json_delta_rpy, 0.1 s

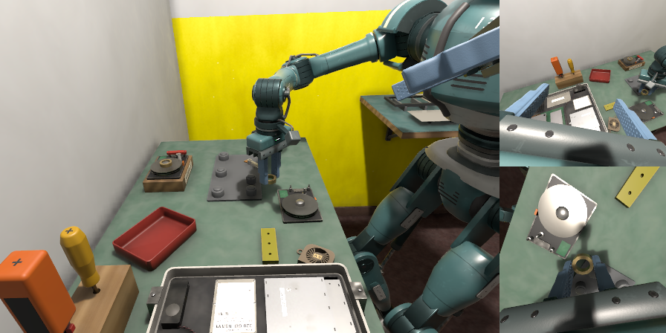R 482 -83 75, 0 1 -100, 84 54 0, 33. L 432 268 381, 81 -36 -46, -54 -78 -33, 110. Base. Camera 657 532 461, -17 -86 -49, -98 22 -3

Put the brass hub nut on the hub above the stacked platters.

{"right": {"position": {"x": -4.9, "y": 4.9, "z": -0.3}, "rotation": {"roll": -0.1, "pitch": 0.0, "yaw": 4.1}, "grip": 0.00}}
